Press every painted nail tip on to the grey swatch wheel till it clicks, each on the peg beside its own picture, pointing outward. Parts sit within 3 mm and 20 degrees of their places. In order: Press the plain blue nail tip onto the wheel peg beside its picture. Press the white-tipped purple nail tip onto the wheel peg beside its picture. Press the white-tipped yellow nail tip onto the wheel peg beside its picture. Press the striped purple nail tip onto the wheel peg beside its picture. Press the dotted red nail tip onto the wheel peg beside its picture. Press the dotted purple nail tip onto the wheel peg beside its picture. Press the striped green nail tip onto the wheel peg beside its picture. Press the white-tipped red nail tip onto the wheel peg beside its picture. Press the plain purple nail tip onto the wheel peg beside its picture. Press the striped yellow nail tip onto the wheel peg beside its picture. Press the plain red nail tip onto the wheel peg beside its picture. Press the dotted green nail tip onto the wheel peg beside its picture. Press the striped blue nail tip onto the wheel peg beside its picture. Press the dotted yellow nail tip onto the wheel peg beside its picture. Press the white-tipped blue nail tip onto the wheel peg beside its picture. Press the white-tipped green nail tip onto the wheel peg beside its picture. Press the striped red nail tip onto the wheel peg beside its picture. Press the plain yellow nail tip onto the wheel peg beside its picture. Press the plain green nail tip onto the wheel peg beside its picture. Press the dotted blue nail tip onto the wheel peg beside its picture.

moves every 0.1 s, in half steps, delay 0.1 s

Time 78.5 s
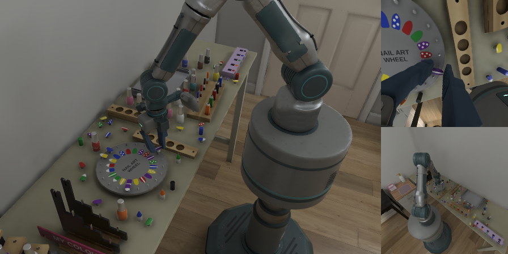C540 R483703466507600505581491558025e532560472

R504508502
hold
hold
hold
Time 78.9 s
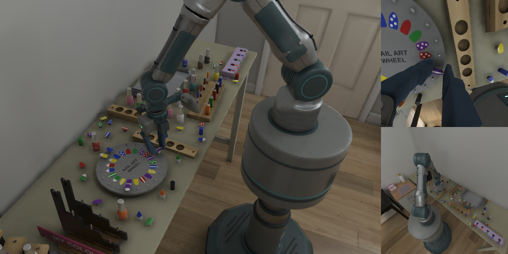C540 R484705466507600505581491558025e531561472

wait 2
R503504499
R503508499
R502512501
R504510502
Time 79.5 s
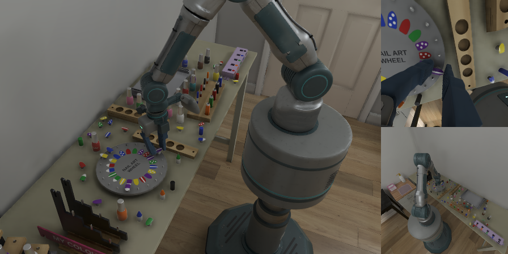C540 R484706466507600506581491558025e530562472

R504512502
R504514500
R506514501
hold
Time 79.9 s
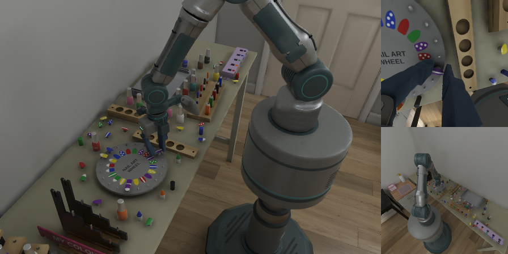C540 R484707466506600505581492558025e529563472

hold
R506504501
R504498500501500498510
R504498500501500498509
R504498500500500500500
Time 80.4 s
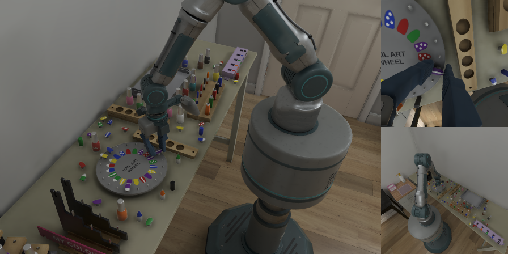C540 R484707466507600505581491558025e529563472

hold
hold
hold
R505492502
R507486503
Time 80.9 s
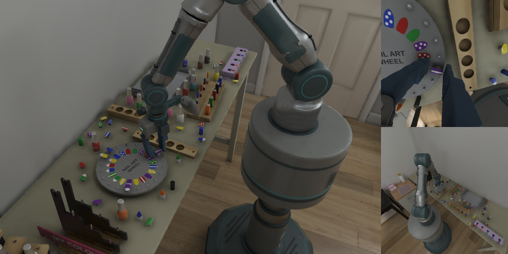C540 R484707466507600505581491558034e529563472

R505480502
R506476505500504500500
R522474523498518499500
R545474547497536497490
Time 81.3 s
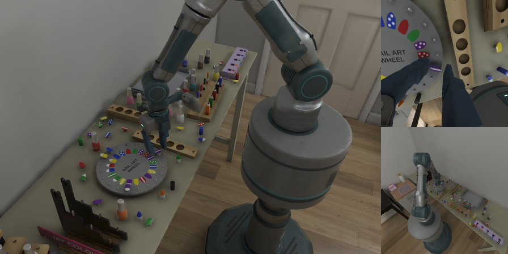C540 R485704467507600505582491557034e532560473

R564480567496554494500
R572486577497564492500
R577494581498568490500
R574500582498570490500
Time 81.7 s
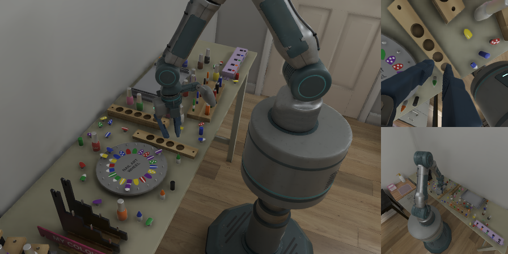C540 R497700481512599499597489521024e538555481

R574508582499568488500
R573514582501568487500
R570520578503564484500
R565526574503560484500
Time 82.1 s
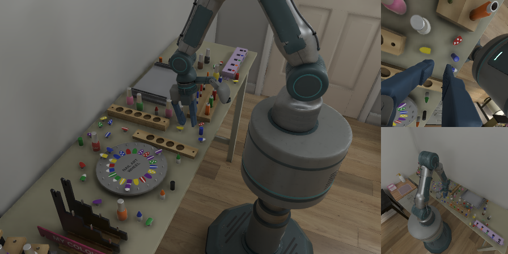C540 R512703498517598490594481473024e541553494

R549528557501546487500
R533526537502530492500
R517516516
R506506505503504499500
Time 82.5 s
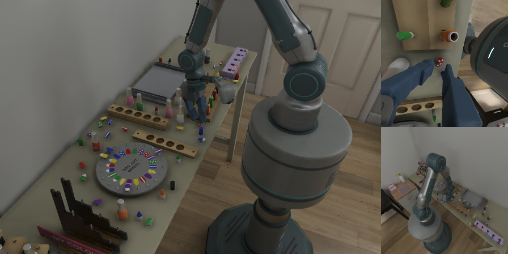C540 R521708508521597485581474447024e539557506

R500498500503500499500
hold
hold
R505506502500486500500
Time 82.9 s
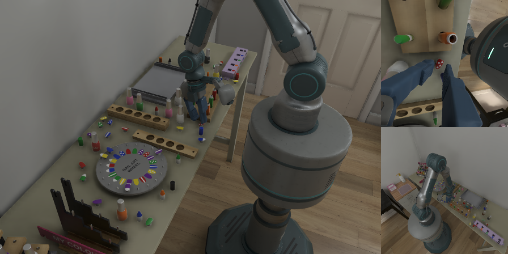C540 R521709509522597486580474446024e538557506

R511514505500476500500
R513526501500482500500
R512532497
R507526499
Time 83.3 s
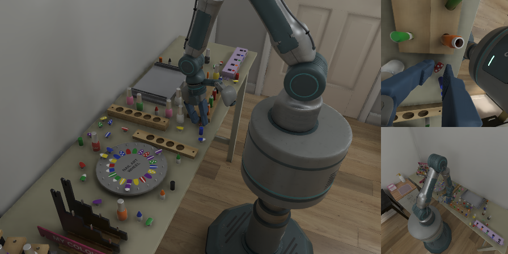C540 R523713509523596488586474456024e536559507

R502512501
R499502502
hold
R503498499499498502486
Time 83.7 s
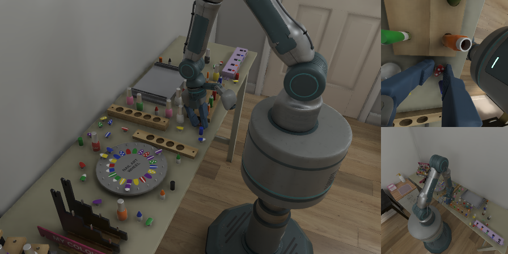C540 R523716509523597488586474456024e533562508

hold
R503498499500500500500
hold
hold
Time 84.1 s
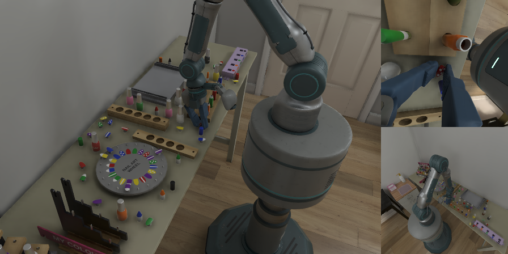C540 R523716509523597488586474456016e533562508

R502498501500500500494
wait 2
R499462497499496502500
R493430490500488504500
R479422475498470508500
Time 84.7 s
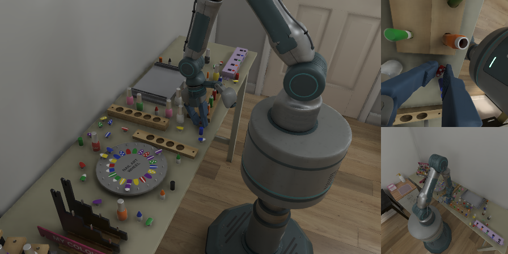C540 R522711509523597488587474458016e535561507

R464442459497450512500
R445466448496432514500
R435484440495420515500
R431492433498416514500
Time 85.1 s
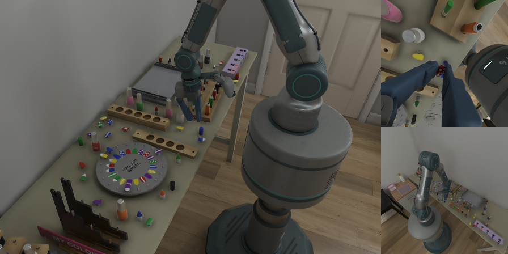C540 R513701500518598495598482495016e543552497

R431492435500416515500
R431492435500416513500
R428492436501416512500
R424492435503416508500
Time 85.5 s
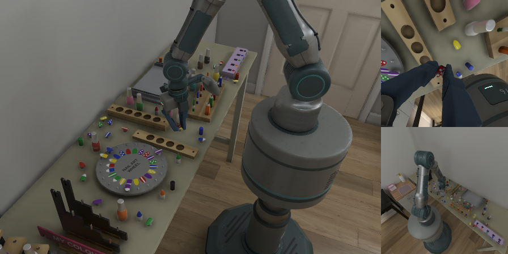C540 R497700485509600505580490559016e539554483

R425492433506416507500
R426496431508416506500
R424498430509416504500
R422504429513416501500
